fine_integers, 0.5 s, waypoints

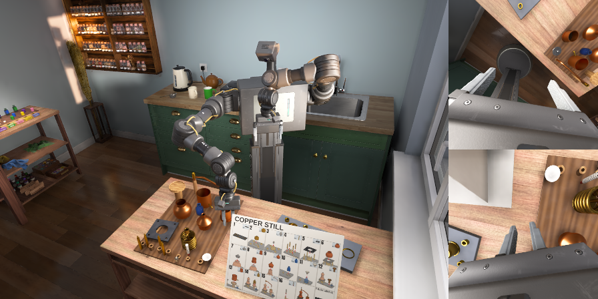R 601 -287 127, 25 -2 -97, -8 -100 0, 26. L 310 -62 386, 0 0 -100, 0 -100 0, 110. Base. Camera 1572 -279 1079, -86 0 -51, 4 100 -7
60113,-28653,12693,31058,-1202,3998,2649,31024,-6200,38567,31410,3,-8,11000,0,0,0

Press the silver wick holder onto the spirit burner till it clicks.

66709,-47237,13089,29908,-5297,5255,2649,31027,-6216,38567,31412,1,-5,11000,1,0,2
